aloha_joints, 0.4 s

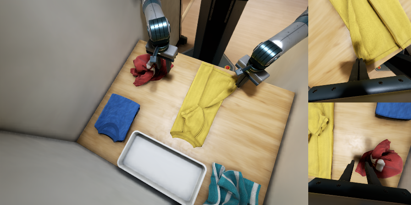R joints 1 15 -21 120 16 -114 37, 392 -195 97, 0 1 -100, -15 -99 -1, 41. L joints -5 21 -31 113 16 -98 -2, 344 184 14, 0 0 -100, -61 -79 1, 3. Torso joints 931. Camera 789 -23 812, -27 -21 -94, -31 94 -12
[-0.080, 0.367, -0.542, 1.978, 0.275, -1.707, -0.030, 0.02, 0.009, 0.268, -0.372, 2.090, 0.281, -1.981, 0.650, 0.32, 0.931]

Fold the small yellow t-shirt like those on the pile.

[-0.095, 0.349, -0.538, 2.004, 0.228, -1.742, 0.028, 0.00, 0.009, 0.268, -0.372, 2.090, 0.282, -1.981, 0.650, 0.32, 0.930]
